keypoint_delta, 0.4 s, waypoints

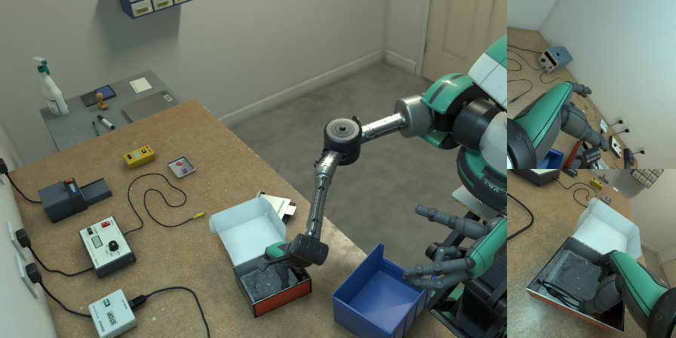R -52 972 742, -15 99 -7, -41 0 91, 54, tips 11 3 124, 21 101 126, 6 44 74, -10 40 66, -21 39 60. L 195 590 502, -92 10 39, 35 -24 90, 96, tips 15 12 123, 23 -106 124, 6 -106 125, -10 -40 67, -21 -39 60. Camera 1862, -7 63 77, 99 11 0

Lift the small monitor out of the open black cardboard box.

R500514500502500496498500504t501500500i500506498m500500500r500500500l500500500 L499500500t500500500i499500500m500500500r500500500l500500500
